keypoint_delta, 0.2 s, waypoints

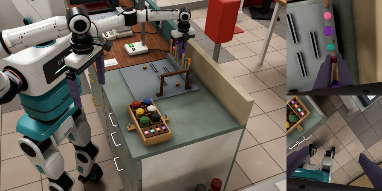R -183 602 735, 0 100 0, -45 0 -89, 128. L 220 897 1435, 0 100 0, 94 0 34, 14. Base. Camera 1024, 0 64 76, 100 1 0

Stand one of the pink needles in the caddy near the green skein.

L501491499486499496512499505 B500500500
